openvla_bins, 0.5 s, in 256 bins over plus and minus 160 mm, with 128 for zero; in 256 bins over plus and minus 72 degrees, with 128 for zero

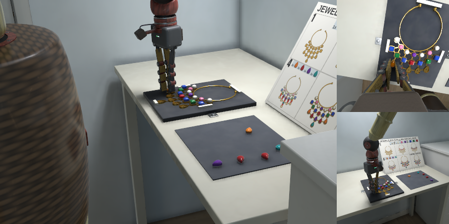R 2 -82 1272, 6 92 40, 51 31 -80, 12. Camera 1246, -6 -92 -39

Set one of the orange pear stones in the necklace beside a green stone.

128 132 130 128 128 128 0
